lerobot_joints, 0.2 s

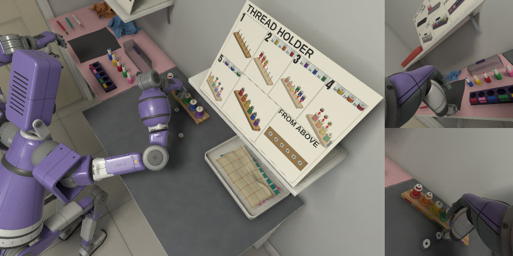R joints 132 52 -58 98 -122 99 -129, 648 -284 98, 5 -1 -100, 95 -30 5, 27, tips 15 26 125, 21 67 125, 4 68 125, -13 68 122. L joints 155 67 -63 128 73 -97 59, 520 245 202, 34 3 -94, -94 -8 -34, 40, tips 15 -19 124, 21 -74 126, 4 -74 125, -13 -74 122. Torso joints 130. Base. Camera -9 -814 1081, 47 31 -83, 55 -84 0
{"right_j1.pos": 132.5, "right_j2.pos": 51.9, "right_j3.pos": -58.0, "right_j4.pos": 97.5, "right_j5.pos": -121.9, "right_j6.pos": 98.7, "right_j7.pos": -128.6, "right_grip.pos": 28, "right_thumb_x.pos": 15.1, "right_thumb_y.pos": 25.8, "right_thumb_z.pos": 124.8, "right_index_x.pos": 21.4, "right_index_y.pos": 67.3, "right_index_z.pos": 125.1, "right_middle_x.pos": 4.1, "right_middle_y.pos": 67.7, "right_middle_z.pos": 125.3, "right_ring_x.pos": -12.8, "right_ring_y.pos": 68.4, "right_ring_z.pos": 121.5, "left_j1.pos": 154.8, "left_j2.pos": 67.4, "left_j3.pos": -62.7, "left_j4.pos": 127.7, "left_j5.pos": 73.4, "left_j6.pos": -96.6, "left_j7.pos": 59.4, "left_grip.pos": 42, "left_thumb_x.pos": 14.7, "left_thumb_y.pos": -19.2, "left_thumb_z.pos": 124.2, "left_index_x.pos": 21.2, "left_index_y.pos": -74.1, "left_index_z.pos": 125.5, "left_middle_x.pos": 4.2, "left_middle_y.pos": -74.2, "left_middle_z.pos": 125.1, "left_ring_x.pos": -12.6, "left_ring_y.pos": -74.4, "left_ring_z.pos": 122.0, "t1.pos": 129.9, "forward.pos": 0.0, "left.pos": 0.0, "turn_left.pos": 0.0}

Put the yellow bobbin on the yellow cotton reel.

{"right_j1.pos": 129.6, "right_j2.pos": 60.6, "right_j3.pos": -56.2, "right_j4.pos": 104.4, "right_j5.pos": -119.2, "right_j6.pos": 98.9, "right_j7.pos": -127.3, "right_grip.pos": 28, "right_thumb_x.pos": 15.3, "right_thumb_y.pos": 25.8, "right_thumb_z.pos": 124.9, "right_index_x.pos": 21.4, "right_index_y.pos": 67.3, "right_index_z.pos": 125.9, "right_middle_x.pos": 4.2, "right_middle_y.pos": 67.4, "right_middle_z.pos": 125.2, "right_ring_x.pos": -12.7, "right_ring_y.pos": 68.5, "right_ring_z.pos": 121.5, "left_j1.pos": 154.8, "left_j2.pos": 67.4, "left_j3.pos": -62.7, "left_j4.pos": 127.7, "left_j5.pos": 73.4, "left_j6.pos": -96.6, "left_j7.pos": 59.4, "left_grip.pos": 41, "left_thumb_x.pos": 14.8, "left_thumb_y.pos": -19.6, "left_thumb_z.pos": 124.2, "left_index_x.pos": 21.1, "left_index_y.pos": -73.4, "left_index_z.pos": 125.5, "left_middle_x.pos": 4.2, "left_middle_y.pos": -73.5, "left_middle_z.pos": 125.0, "left_ring_x.pos": -12.6, "left_ring_y.pos": -74.1, "left_ring_z.pos": 122.0, "t1.pos": 129.9, "forward.pos": -0.1, "left.pos": -0.1, "turn_left.pos": 0.0}
